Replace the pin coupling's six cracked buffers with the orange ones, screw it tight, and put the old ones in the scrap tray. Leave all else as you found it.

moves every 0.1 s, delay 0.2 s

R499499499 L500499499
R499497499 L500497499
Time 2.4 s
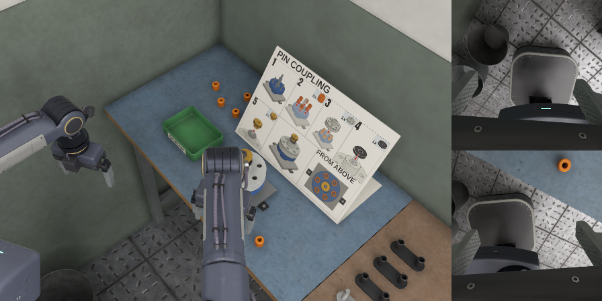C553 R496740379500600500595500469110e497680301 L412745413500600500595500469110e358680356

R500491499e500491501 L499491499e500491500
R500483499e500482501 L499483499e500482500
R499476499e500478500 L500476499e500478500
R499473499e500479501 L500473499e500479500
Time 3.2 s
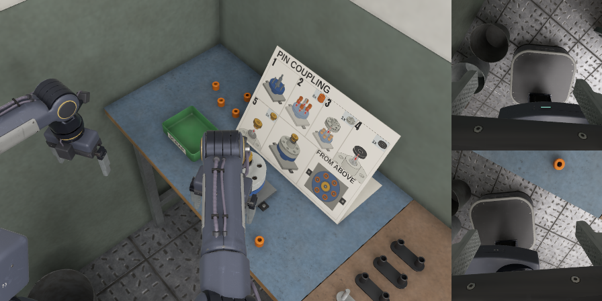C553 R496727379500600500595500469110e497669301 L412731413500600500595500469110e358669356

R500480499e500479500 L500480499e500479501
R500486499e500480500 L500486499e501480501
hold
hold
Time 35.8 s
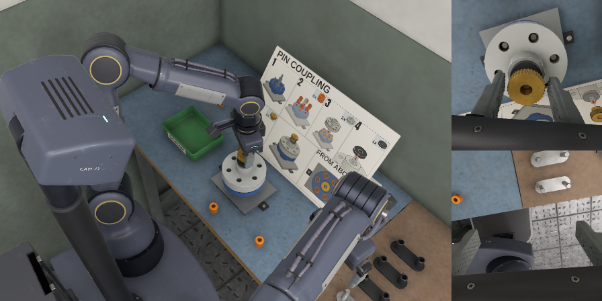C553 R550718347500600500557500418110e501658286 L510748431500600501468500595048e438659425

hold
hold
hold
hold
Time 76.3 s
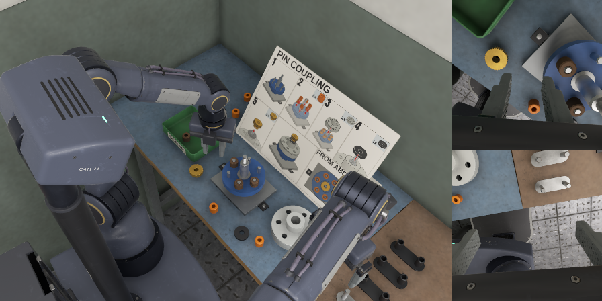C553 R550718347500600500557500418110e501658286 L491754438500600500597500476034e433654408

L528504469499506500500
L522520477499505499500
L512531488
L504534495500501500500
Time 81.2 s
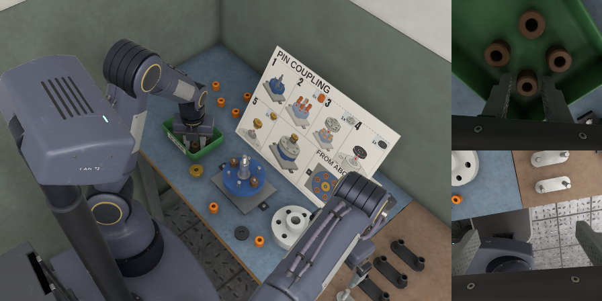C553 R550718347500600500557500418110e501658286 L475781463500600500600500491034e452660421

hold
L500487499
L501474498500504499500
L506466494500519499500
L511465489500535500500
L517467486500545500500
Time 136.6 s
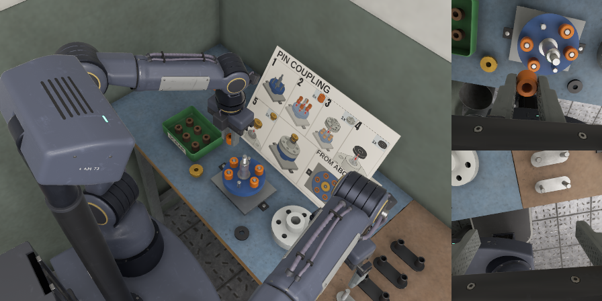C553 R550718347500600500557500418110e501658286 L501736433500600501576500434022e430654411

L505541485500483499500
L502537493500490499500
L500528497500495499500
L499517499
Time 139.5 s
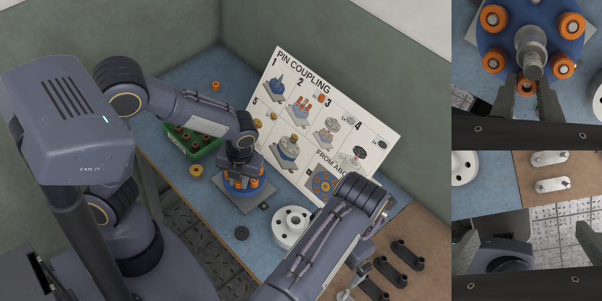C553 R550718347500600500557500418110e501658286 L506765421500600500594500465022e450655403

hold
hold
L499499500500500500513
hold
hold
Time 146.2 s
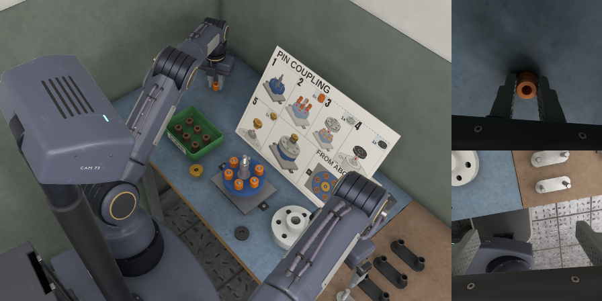C553 R550718347500600500557500418110e501658286 L489782528500600500594500465023e467696458

L506469478
L510470464
L513476454
L514483449
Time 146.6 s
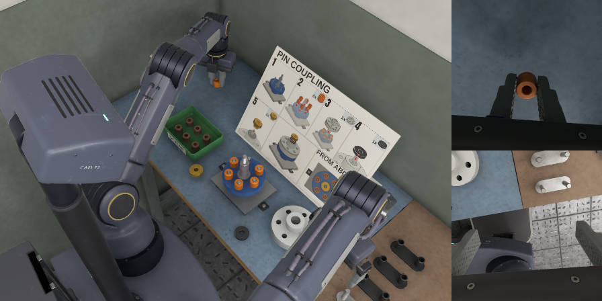C553 R550718347500600500557500418110e501658286 L491773522500600500594500465023e466690454

L515488447
L514490448
L515490447e498478467
L515490448
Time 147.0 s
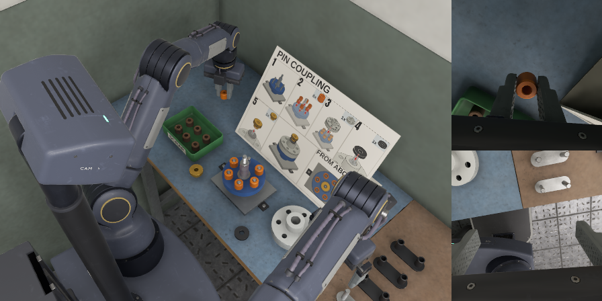C553 R550718347500600500557500418110e501658286 L497766500500600500594500465023e465675439

L515490447
L514490447
L514490447
L515490448
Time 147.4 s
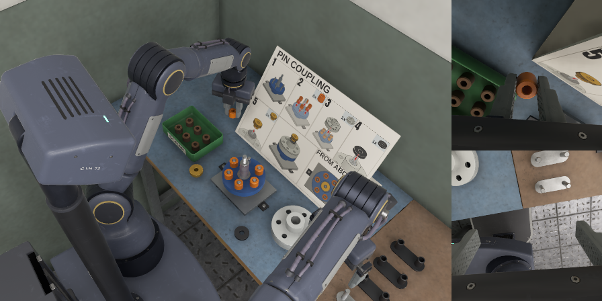C553 R550718347500600500557500418110e501658286 L504761475500600500594500465023e461664422

L515490448
L513491450
L512494456
L509497465
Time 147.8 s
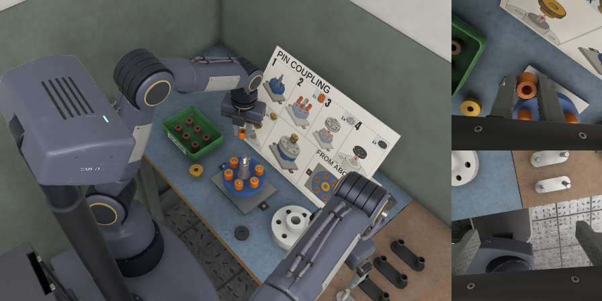C553 R550718347500600500557500418110e501658286 L511758452500600500594500465023e457659411

L506501475
L503505485
L501504494
hold
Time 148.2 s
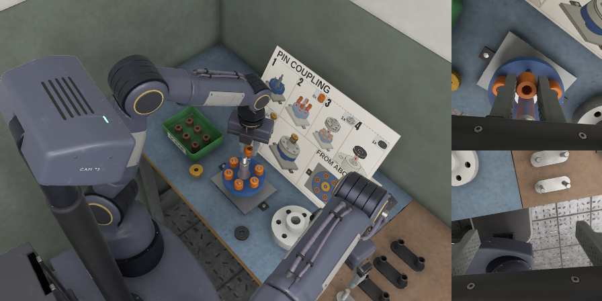C553 R550718347500600500557500418110e501658286 L514758442500600500594500465023e456658407

hold
hold
hold
L499500500
L499500501
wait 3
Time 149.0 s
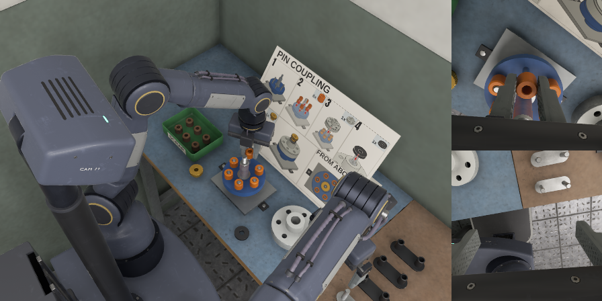C553 R550718347500600500557500418110e501658286 L514759441500600500594500465023e457658407

L499501499
L499502499
L498504499e505501497
L498505499
L499505499
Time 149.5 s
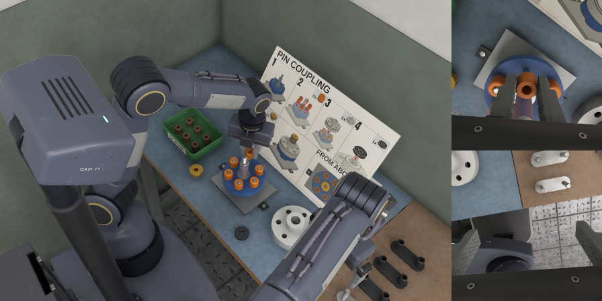C553 R550718347500600500557500418110e501658286 L514759441500600500594500465023e457658407

L499504500
L499505500
L499505500
L499505500
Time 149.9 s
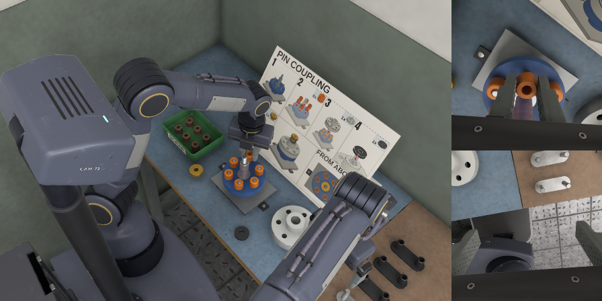C553 R550718347500600500557500418110e501657286 L514762441500600500594500465023e459659406

L499505500
L499505499
L499504499
L499505500
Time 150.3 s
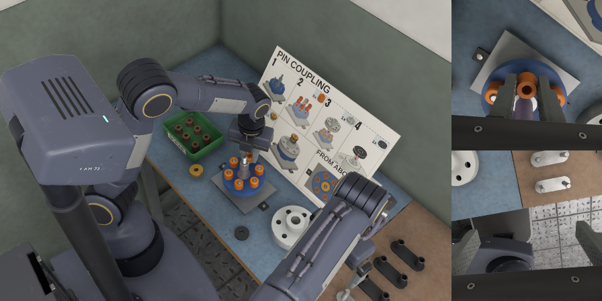C553 R550718347500600500557500418110e501657286 L514764441500600500594500465023e461659406

L499505500
L499504500
hold
hold
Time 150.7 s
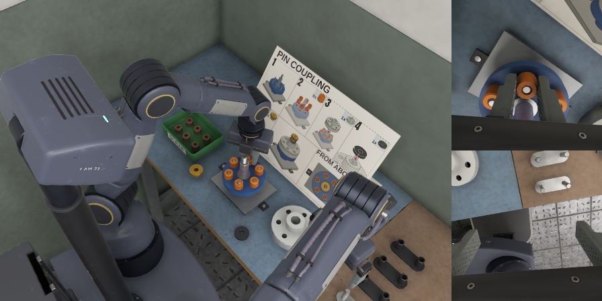C553 R550718347500600500557500418110e501657286 L514766441500600500594500465023e462660407

L499500499500499500512
hold
hold
hold
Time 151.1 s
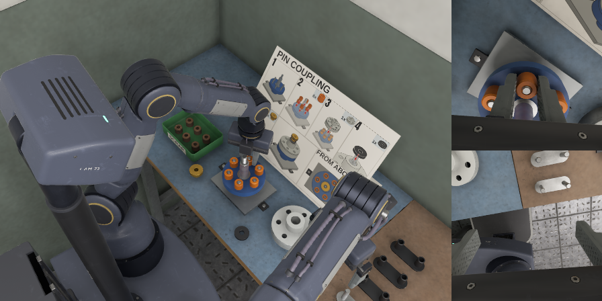C553 R550718347500600500557500418110e501657286 L514767441500600500594500466024e462660407

hold
hold
L499488500
L499476500500501500531
L501463497500504500500
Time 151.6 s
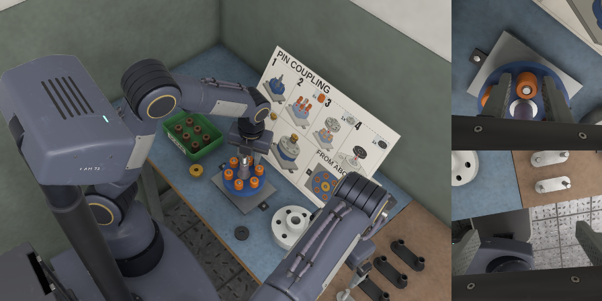C553 R550718347500600500557500418110e501657286 L514767441500600500594500466035e462660407

L504456493500508500500
L510458484500512500500
L517464474500516500500
L522478465500517500500
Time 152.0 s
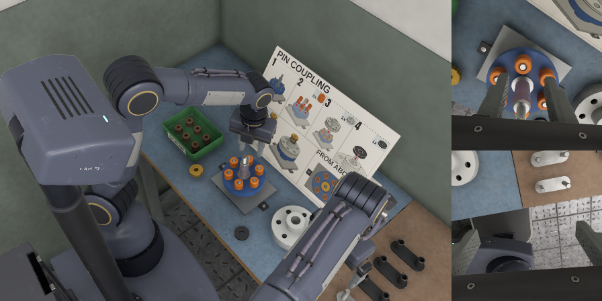C553 R550718347500600500557500418110e501657286 L515750439500600500591500459047e454657406

L525490460500517500500
L527500458500518500500
L527506458500517500500
L526511459499517500500e523508483
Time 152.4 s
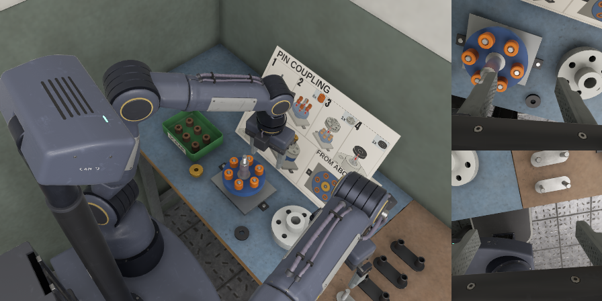C553 R550718347500600500557500418110e501657286 L525742423500600500577500437066e454656402

L525516459499517500500
L523522463500517500500
L521526468500517499500
L515529476500514499500
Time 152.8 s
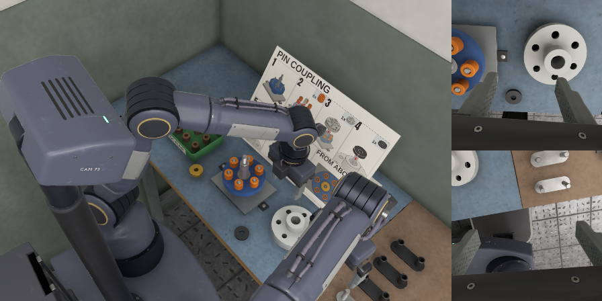C553 R550718347500600500557500418110e501657286 L538750404499600500556501417066e466661394

L508527485499509499500
L503521493499504500500
L500514498500502500500
L499507500
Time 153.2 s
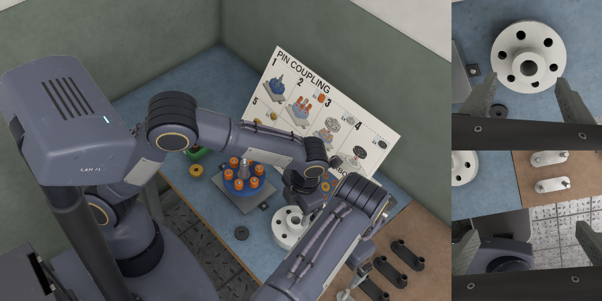C553 R550718347500600500557500418110e501657286 L543760396500600500543500410066e473665391

hold
hold
L499508500
L499516500
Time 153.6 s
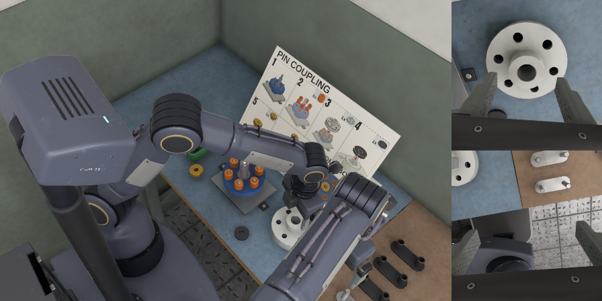C553 R550718347500600500557500418110e501657286 L543763396500600500542500409066e475666391

L499521500
L499522500
L499518500
L499513500
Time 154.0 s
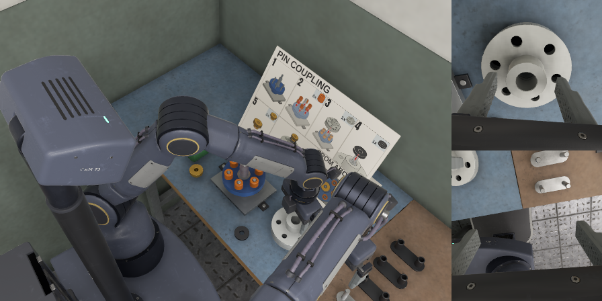C553 R550718347500600500557500418110e501657286 L543770396499600500543500409066e477668391

hold
L498501501
hold
L499499501500500499468
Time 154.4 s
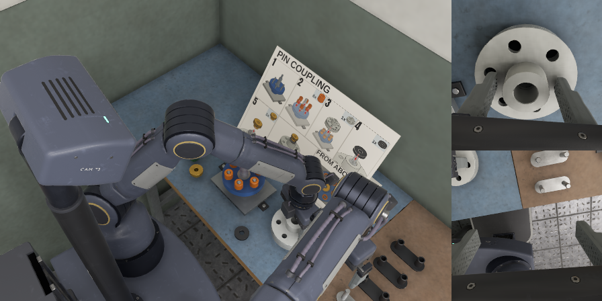C553 R550718347500600500557500418110e501657286 L543775396499600500542500409066e480670391

hold
hold
hold
hold
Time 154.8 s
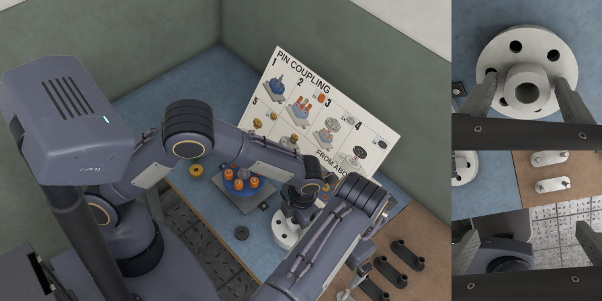C553 R550718347500600500557500418110e501657286 L543775396500600500542500409065e480670391

hold
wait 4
L498489501500499500500
L496477503
L491462508500496500500
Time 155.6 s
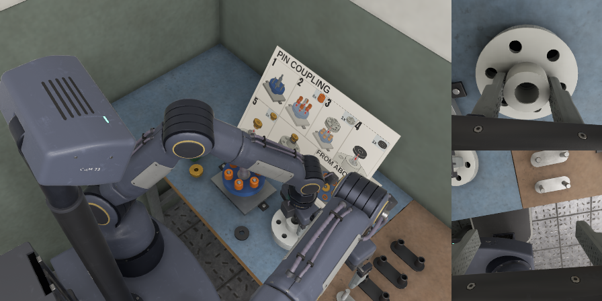C553 R550718347500600500557500418110e501657286 L543775396500600500542500409047e480670391

L485452515500493500500
L478451522500491499500
L474455526500490499500
L471457528500490500500e465485510
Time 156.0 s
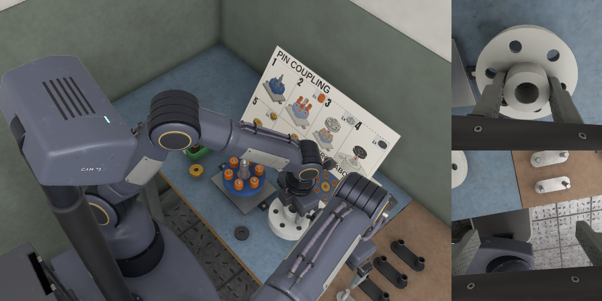C553 R550718347500600500557500418110e501658286 L539762400500600500548500412047e472664393

L471459529500490500500
L470459530500490500500
L469461531500490500500
L468464532500490500500
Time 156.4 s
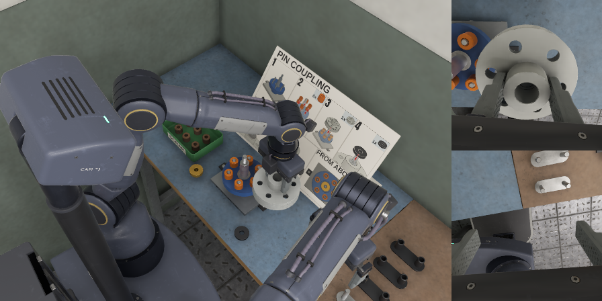C553 R550718347500600500557500418110e501658286 L528744412500600500560500420047e456657398

L469472531500491500500
L474489526500493500500
L480506520500495500500
L489521510
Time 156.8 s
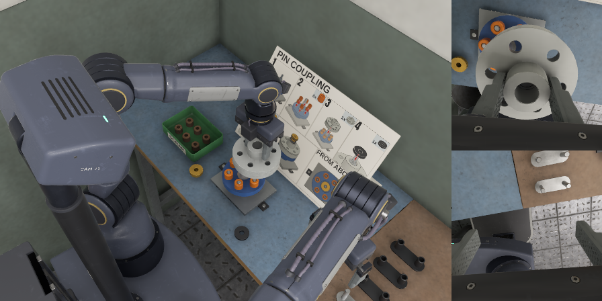C553 R550718347500600500557500418110e501658286 L515730425500600500571499430047e441654405

L495528504
L499525499
L499515499
L499506499
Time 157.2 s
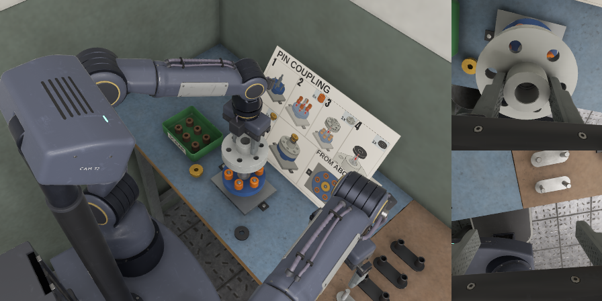C553 R550718347500600500557500418110e501658286 L510738431500600499574499433047e439654407

L499500499500499500500
L499497500
hold
hold
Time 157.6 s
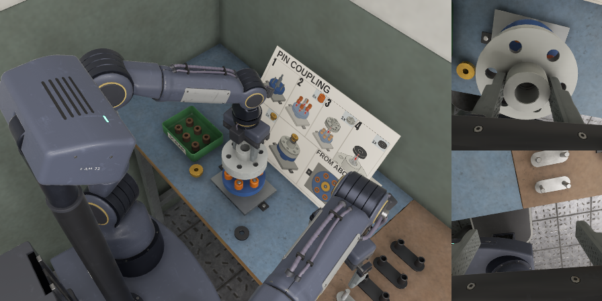C553 R550718347500600500557500418110e501658286 L510743431500600500575500433047e441654407

L499498499
L499499500500501500500
L499501500
L499502500
